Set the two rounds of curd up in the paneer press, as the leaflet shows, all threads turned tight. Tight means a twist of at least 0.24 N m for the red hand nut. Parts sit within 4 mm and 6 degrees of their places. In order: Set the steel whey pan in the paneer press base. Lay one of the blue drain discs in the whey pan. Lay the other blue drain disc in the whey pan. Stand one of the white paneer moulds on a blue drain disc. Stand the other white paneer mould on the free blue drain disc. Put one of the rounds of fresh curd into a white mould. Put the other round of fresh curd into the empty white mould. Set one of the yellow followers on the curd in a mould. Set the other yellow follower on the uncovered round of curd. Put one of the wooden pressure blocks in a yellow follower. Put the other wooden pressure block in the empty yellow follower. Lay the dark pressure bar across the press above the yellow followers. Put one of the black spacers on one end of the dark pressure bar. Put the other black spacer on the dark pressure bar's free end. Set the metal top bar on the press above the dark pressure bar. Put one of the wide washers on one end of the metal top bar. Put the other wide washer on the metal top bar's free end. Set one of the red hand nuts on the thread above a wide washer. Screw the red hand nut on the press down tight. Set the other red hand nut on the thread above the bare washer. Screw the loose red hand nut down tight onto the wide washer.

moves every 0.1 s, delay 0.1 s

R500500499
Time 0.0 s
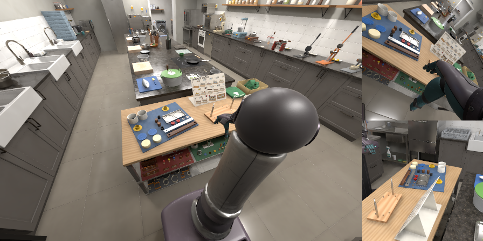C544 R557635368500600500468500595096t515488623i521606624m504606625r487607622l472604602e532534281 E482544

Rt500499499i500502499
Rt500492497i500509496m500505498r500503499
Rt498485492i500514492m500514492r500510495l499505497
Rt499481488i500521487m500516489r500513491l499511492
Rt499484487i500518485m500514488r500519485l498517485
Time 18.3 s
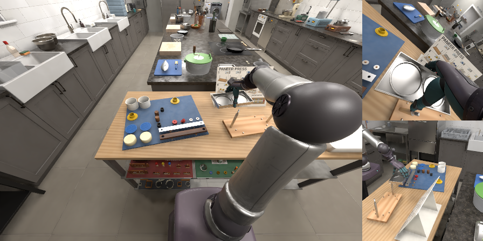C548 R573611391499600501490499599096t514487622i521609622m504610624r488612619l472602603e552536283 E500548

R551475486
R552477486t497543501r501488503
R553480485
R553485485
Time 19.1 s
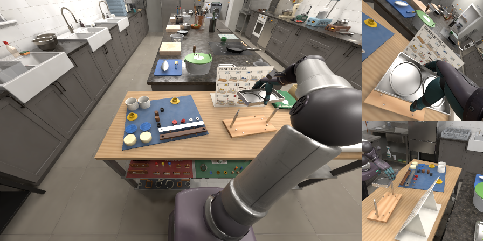C548 R606601383499600500489500599096t514487622i521609622m504610624r488612619l472602603e563539284 E500548

R514539495500500499500
R506548497t497542502
R501553498
R500556499
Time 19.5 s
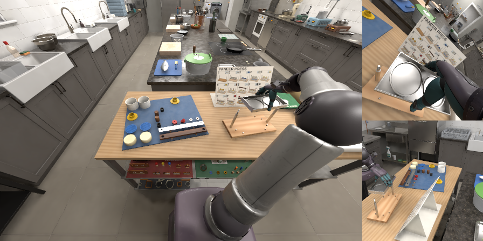C548 R613612381499600500489500599096t514486622i521609622m504610624r488611619l472602603e567541286 E500548

R499556499
R499556498
R499555498
R499551498
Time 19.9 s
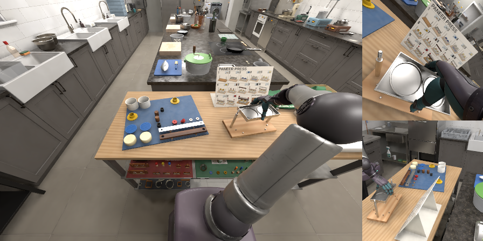C548 R613628382500600500489500599096t514486622i521608623m504609624r488611619l472602603e572544288 E500548

R498545499
R499536499
R499525499
R499515499
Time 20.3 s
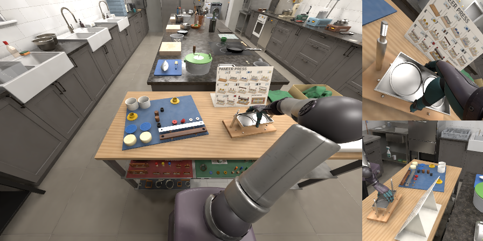C548 R613646381500600500489500599096t514486622i521608623m504609624r488611619l472602603e577549291 E500548

R499507499
hold
hold
hold
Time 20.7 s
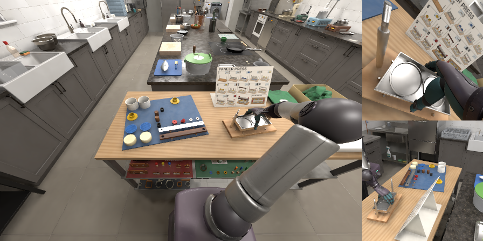C548 R612650381500600500489500599096t514486622i521608623m504609624r488611619l472602603e579550292 E500548

hold
Rt498542502i500468505
hold
R498498499
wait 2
R498498499
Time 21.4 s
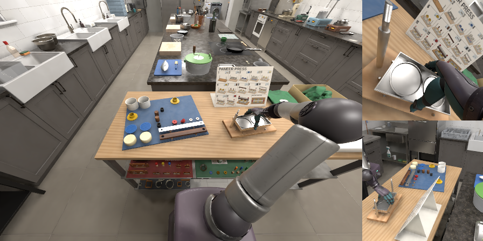C548 R612650381500600500489500599096t514486622i522608623m504609624r488611619l472602603e579550292 E500548

hold
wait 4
R500500499500501500500
R500501499500502500500t499542502i499467505m500480502r500488503
R500502499
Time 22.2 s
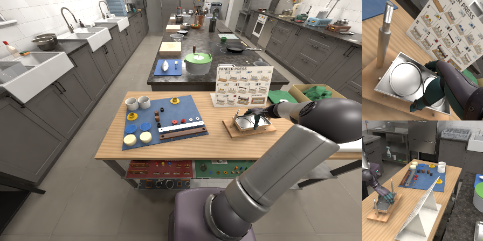C548 R612650381500600500489500599096t514486622i522608623m504609624r488611619l472602603e579550292 E500548

R499502499500502500500
R499502499500502500500
R499502499500503500500
R500502499
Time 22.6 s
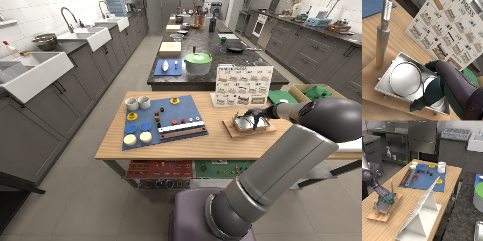C548 R612652381500600500491500600096t515486622i521608623m504609624r487611620l472602603e579550292 E500548

R500503499
R500504499
R499505500
R499505500
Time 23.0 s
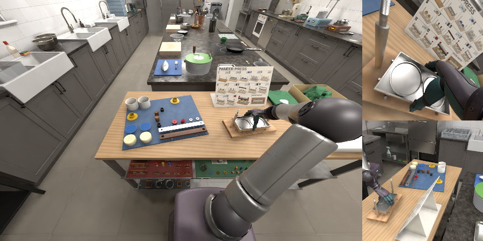C548 R612653381499600499493501600096t515486622i521608623m504609624r487611620l472602603e579551293 E500548

R499505499
R499505499
R500505499
R500505499
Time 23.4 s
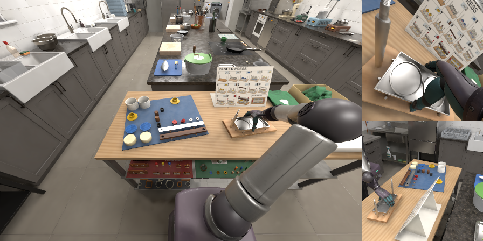C548 R612655381500600500493500600096t515486622i521608623m504609624r487611620l472602603e580551293 E500548

hold
Rt496543502r501489503
R499500499
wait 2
R500498499
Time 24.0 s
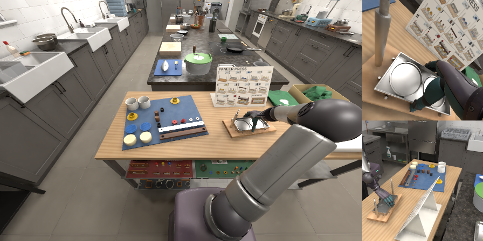C548 R612656381500600499493501600096t515486622i521608623m504609624r487611620l472602603e581552294 E500548

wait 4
R499498499500500500500
hold
hold
R499500499t496533504i500475505m501486502r501492503
R499501499501501500500t499511503i500492503m500495501r500497501
Rt500499500i500501500m500501500r500501499l500501500
Rt501498499i500503498m500503498r500503498l500502499
Rt501498500i500504497m500505497r500505497l500504497
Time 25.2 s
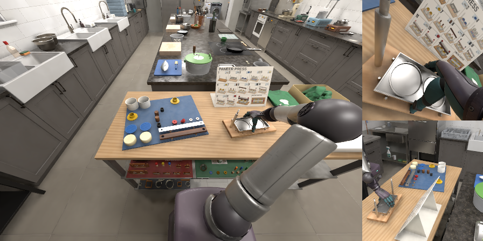C548 R612656381500600500494500600096t514482621i521610622m504610624r488612619l472602604e581552294 E500548

Rt501493496i500509494m500508494r500508494l500510493
Rt501494496i500508495m500504497r500503498l500508494
Rt500499498i500501499m499500500r500498501l499507495
Ri499496503m500498502
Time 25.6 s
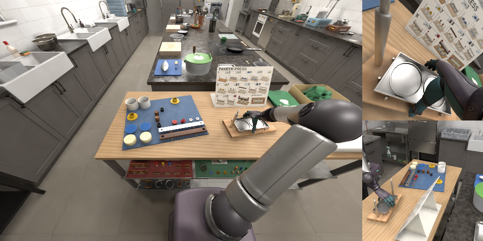C548 R612657381500600500494500600096t515477618i522618617m504617619r488619614l473608600e581552293 E500548

Rt500503501m500498501
R499495499
R499490499
R500483499
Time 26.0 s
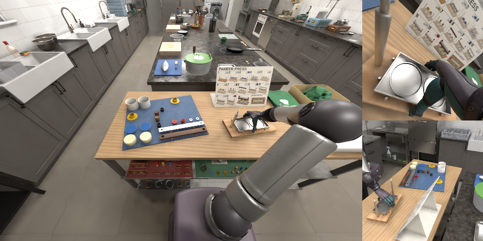C548 R612657381500600500494500600096t515479618i521614619m504615621r488615617l472610598e581552293 E500548

R500479499
R500478499
R499481499
R499487499
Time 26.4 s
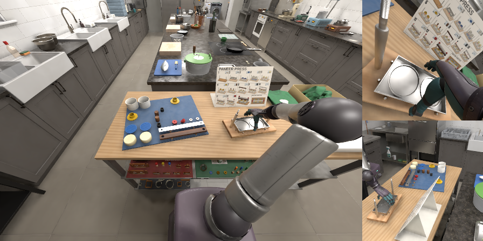C548 R612651381500600500494500600096t515479618i521614620m504614621r488615617l472610598e578550292 E500548

hold
hold
hold
hold
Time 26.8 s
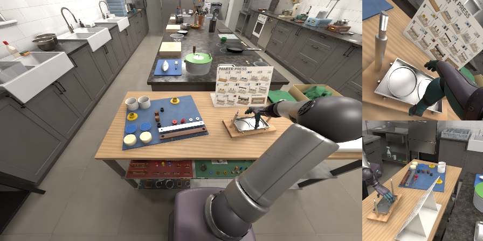C548 R612648381500600500494500600096t515479618i521614620m504614621r488615617l472610598e577549292 E500548

Ri501499500l500502498
Rt500502502i501498502m500499501r500491503l499502499
Rt500505503i502495503m501496502r499465501l501480508
Rt500507504i502493504m502494504r501435479l504446503
Rt500506503i502494503m502494504r503439455l507433475
Rr503467456l505455454
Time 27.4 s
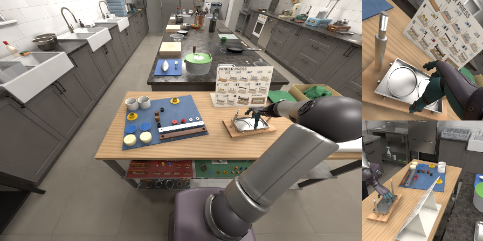C548 R612648381500600500494500600096t515485622i523608623m505610624r488558607l475568605e577549292 E500548

Rr501492475l502485464
Rm500499500l500499483
Rr500500494
R500496499r500500498
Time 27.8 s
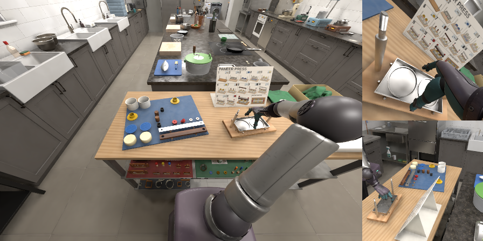C548 R612648381500600500494500600096t515487623i524605625m506606625r490540571l478539561e577549292 E500548

R500490499r500500498l501501499
R500478499r500500498
R499463499
R499448499
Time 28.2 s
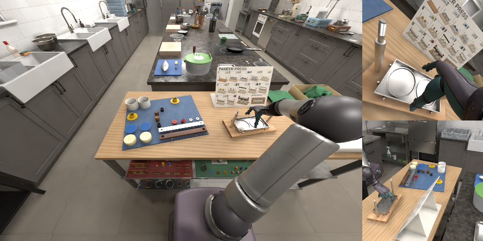C548 R612644381500600500494500600096t515487623i524605625m506606625r490540567l479539559e576548291 E500548

R499436500
R493433499500499500500t500505502i500495501m500495500
R482435499500498500500i500495501
R465447498500496500500i500497500m500495500
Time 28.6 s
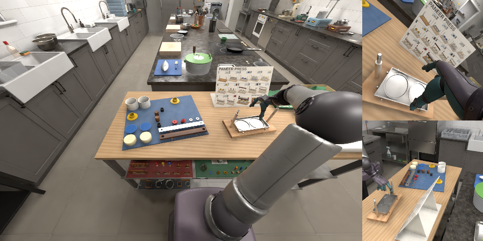C548 R611625381500600500494500600096t515490624i524600626m506603625r490540567l479539559e570543287 E500548

R448462498500494500500t500506501i500502499m500495500
R436480498499493500500m500495500
R430494498499493500500t500502500i500507498m501500500
R429504497500493500500t500511501i500501499m500495500r500500498l500500499
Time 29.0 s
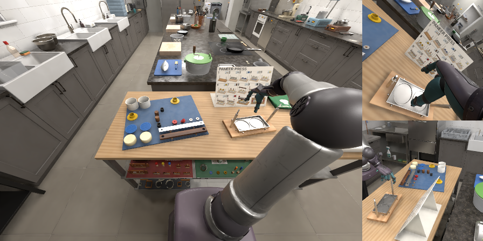C548 R596614381500600500488500599085t516497625i523595627m506597625r490540567l479539559e560538282 E500548

R428510497500493500500t499501499i501504498m500499500r500500499l500499500
R428513497500493500500i501503498l500500501
R428515497500493500500i501505498r500500501l500500501
R428515497500493501500t500498500i500504498
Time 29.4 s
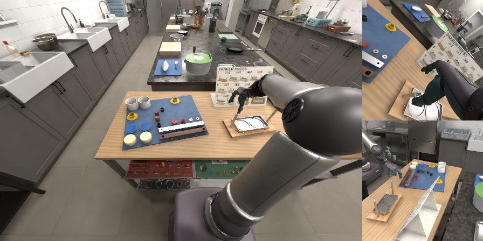C548 R576616381500600500481500598081t515499625i523595627m506596625r490540566l479539559e552535278 E500548

R428515497500492501500i500504498
R429515497500492501500i500504498
R429515498500492500500t501511501i500504499m500495500r500500499l500500499
R429515498500493500500t501527501i500496501m500487500r500500497l500500497
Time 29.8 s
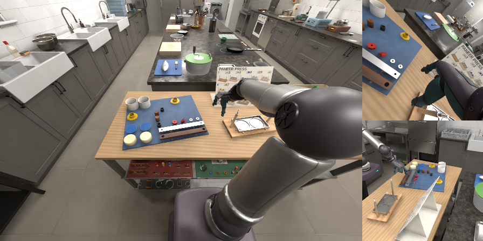C548 R553621380500600500473500596083t515497624i523595627m506596625r490540566l479539560e548533276 E500548

R428515498500493500500t500497500i500504498m500501500r500501500l501500500
R429516497501492500500r500500501
R429515497501492500500
R429515497500492500500i501505498
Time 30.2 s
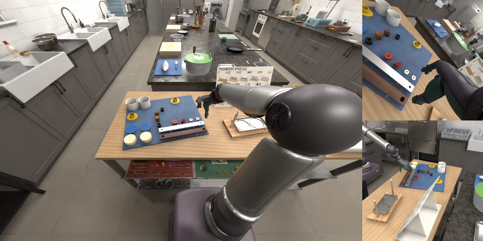C548 R527627380500600500464500593080t515500625i523595627m506595625r490540566l479539559e544533277 E500548

R428515498500492500500
R428515498500492501500i501506498
R429515497501493501500t500515501i500501500m500492500r500500498l500500499
R429515497501493501500t501531500i499492501m500484499r500500497l500500497
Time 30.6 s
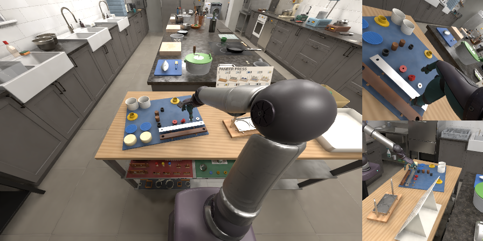C548 R505632379500600499456501590083t515498625i524596627m506596625r490540566l479539559e540534283 E500548

R429515497500493500500t502539496i499486502m500481498r500500497
R429515497500493500500t500485498i501505497m500509500r500500502l500500502
R429515498500493500500i501510497
R429515497501493500500i501509497l500500502
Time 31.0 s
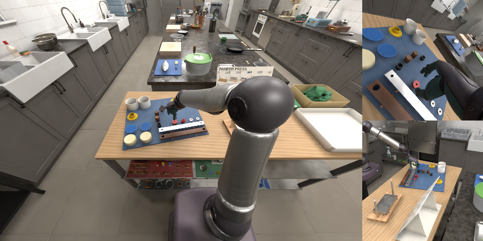C548 R482637379500600499449501586059t516515626i523591627m506588625r490540565l479539559e533537289 E500548

R429515498501493501500
R429516497501494501500t500497500
R430517497500494501500
R433519497500495500500
